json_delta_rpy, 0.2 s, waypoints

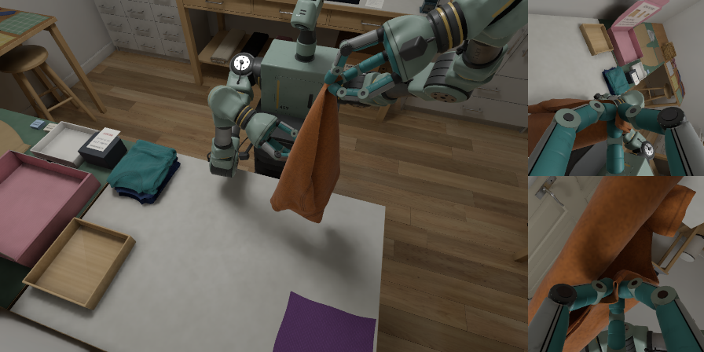R 449 70 323, 25 91 -32, -97 21 -15, 0, tips 0 -10 145, 4 4 143, -5 4 143. L 495 118 581, 20 -80 -56, 10 -56 82, 0, tips 0 9 143, 6 -3 143, -4 -4 142. Base. Camera 911 119 863, -56 -17 -81, -28 96 0

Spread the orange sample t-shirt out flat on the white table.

{"right": {"position": {"x": -9.3, "y": -19.7, "z": 3.3}, "rotation": {"roll": -1.1, "pitch": 0.7, "yaw": -3.5}, "grip": 0.20, "thumb": {"thumb_x": 0.0, "thumb_y": 25.7, "thumb_z": -17.8}, "index": {"index_x": -26.8, "index_y": -16.1, "index_z": -24.9}, "middle": {"middle_x": 26.9, "middle_y": -17.0, "middle_z": -24.9}}, "left": {"position": {"x": 7.7, "y": -8.6, "z": -0.9}, "rotation": {"roll": -0.1, "pitch": -1.5, "yaw": 0.2}, "grip": 0.16, "thumb": {"thumb_x": 0.0, "thumb_y": -20.5, "thumb_z": -13.9}, "index": {"index_x": -26.6, "index_y": 14.4, "index_z": -23.7}, "middle": {"middle_x": 23.9, "middle_y": 15.1, "middle_z": -22.8}}}
